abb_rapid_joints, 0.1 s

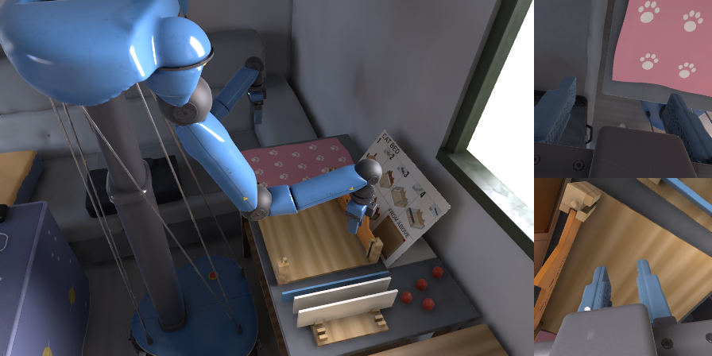R joints 4 17 90 0 -107 46, 536 -248 183, 0 0 -100, -77 -64 -1, 30. L joints 35 4 112 0 -115 -35, 378 427 202, 0 0 -100, 0 -100 0, 94. Torso joints 778. Base. Camera 68 -931 1082, 19 72 -67, 97 -26 0
T_ROB_R: MoveAbsJ [4.3,17.1,90.3,0.3,-107.2,46.2], vmax, fine, tool0;
T_ROB_R: g_MoveTo 29.9;
T_ROB_L: MoveAbsJ [35.4,3.8,111.6,0.1,-115.1,-35.3], vmax, fine, tool0;
T_ROB_L: g_MoveTo 94.0;
Set_torso [778.2];
Set_base [0.0,0.0,0.0];

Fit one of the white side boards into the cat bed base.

T_ROB_R: MoveAbsJ [8.7,15.1,92.6,0.0,-107.6,32.8], vmax, fine, tool0;
Set_base [0.1,0.1,0.0];
